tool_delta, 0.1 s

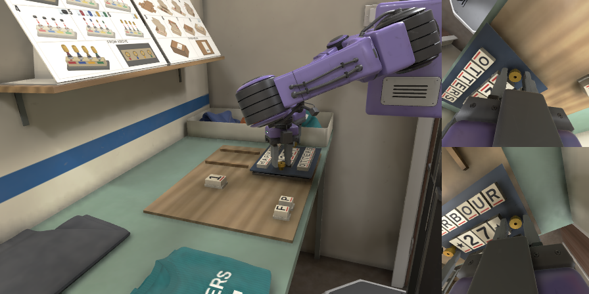R 262 389 1126, 0 100 0, 66 0 75, 34. L 177 390 932, 0 100 0, -97 0 -23, 34. Base. Camera 452, -2 33 94, 100 5 0

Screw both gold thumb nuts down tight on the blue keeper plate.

R500500500500500425500 L500500500500500424500 B500500500
